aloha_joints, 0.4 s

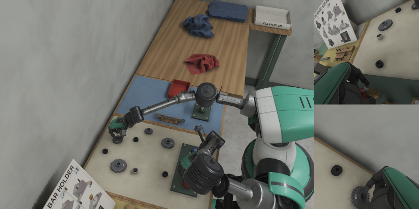R joints 104 7 -114 45 81 -53 54, 732 -69 24, 0 0 -100, 99 -12 0, 8, tips 15 30 124, 16 62 124, 6 44 70, -10 40 62, -21 39 56. L joints 131 15 -117 130 85 -90 149, 360 49 48, 1 2 -100, -76 -65 -2, 17, tips 16 -24 124, 16 -68 125, 7 -45 66, -10 -42 58, -22 -42 53. Torso joints 226. Base. Camera 344 766 1142, 16 -70 -70, -96 -26 4
[2.284, 0.267, -2.034, 2.265, 1.480, -1.579, 2.596, 0.18, 0.016, -0.024, 0.124, 0.016, -0.068, 0.125, 0.007, -0.045, 0.066, -0.010, -0.042, 0.058, -0.022, -0.042, 0.053, 1.817, 0.123, -1.997, 0.784, 1.416, -0.917, 0.949, 0.08, 0.015, 0.030, 0.124, 0.016, 0.062, 0.124, 0.006, 0.044, 0.070, -0.010, 0.040, 0.062, -0.021, 0.039, 0.056, 0.226, 0.000, 0.000, 0.000]

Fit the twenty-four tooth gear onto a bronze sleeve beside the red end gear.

[2.287, 0.270, -2.030, 2.265, 1.485, -1.581, 2.593, 0.20, 0.016, -0.022, 0.124, 0.015, -0.070, 0.125, 0.006, -0.043, 0.074, -0.010, -0.041, 0.066, -0.022, -0.040, 0.058, 1.817, 0.123, -1.997, 0.784, 1.415, -0.917, 0.949, 0.00, 0.016, 0.043, 0.120, 0.017, 0.050, 0.121, 0.006, 0.044, 0.066, -0.010, 0.040, 0.059, -0.021, 0.040, 0.054, 0.226, 0.000, 0.000, 0.000]
